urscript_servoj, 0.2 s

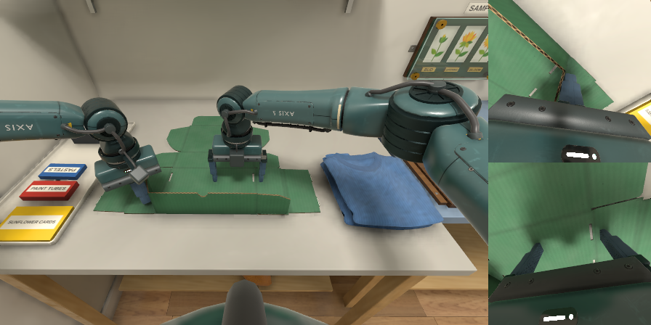R joints 92 4 -104 66 -83 77 61, 524 17 15, 2 0 -100, 0 -100 0, 110. L joints 107 49 -121 106 -81 69 -99, 445 233 25, 0 -4 -100, -49 87 -4, 0. Torso joints 280. Base. Head 0 42. Camera 110 0 435, 74 0 -67, 0 -100 0
servoj([1.6066, 0.0674, -1.8211, 1.1476, -1.4500, 1.3502, 1.0687]) # right
rq_move(0) # right
servoj([1.8749, 0.8624, -2.1065, 1.8445, -1.4203, 1.2013, -1.7316]) # left
rq_move(255) # left
set_torso([0.280])
set_base([0.000, 0.000, 0.0000])
set_head([0.0013, 0.7340])

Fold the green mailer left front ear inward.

servoj([1.5770, 0.0700, -1.8313, 1.1472, -1.4535, 1.3253, 1.0602]) # right
servoj([1.8372, 0.7737, -2.0690, 1.7759, -1.3675, 1.1591, -1.9247]) # left
set_torso([0.278])
set_base([0.000, 0.000, -0.0003])
